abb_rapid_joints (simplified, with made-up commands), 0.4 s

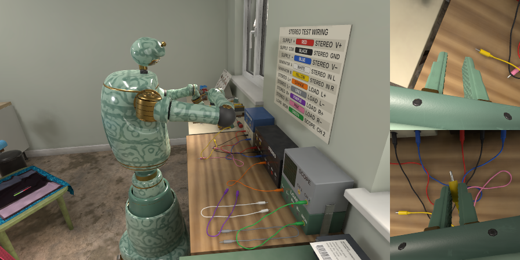R joints 85 16 -85 101 89 -110 119, 519 -18 191, 42 0 -91, -1 -100 0, 11. L joints 41 55 -41 130 84 -116 94, 448 264 162, 40 2 -92, 1 -100 -2, 23. Torso joints 314. Base. Camera 54 -1134 707, 20 89 -41, 97 -24 -7
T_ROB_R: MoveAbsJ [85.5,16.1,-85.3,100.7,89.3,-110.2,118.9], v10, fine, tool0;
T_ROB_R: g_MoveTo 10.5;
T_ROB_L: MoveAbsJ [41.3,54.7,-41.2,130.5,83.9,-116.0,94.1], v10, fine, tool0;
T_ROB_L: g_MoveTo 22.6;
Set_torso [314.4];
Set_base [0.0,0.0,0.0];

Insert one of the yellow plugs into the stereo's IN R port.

T_ROB_R: MoveAbsJ [80.1,20.1,-84.6,92.2,81.5,-102.5,111.8], v300, fine, tool0;
T_ROB_R: g_MoveTo 0.0;
T_ROB_L: MoveAbsJ [41.4,54.7,-41.2,130.5,83.9,-116.1,94.2], v10, fine, tool0;
Set_base [-0.2,0.0,0.0];
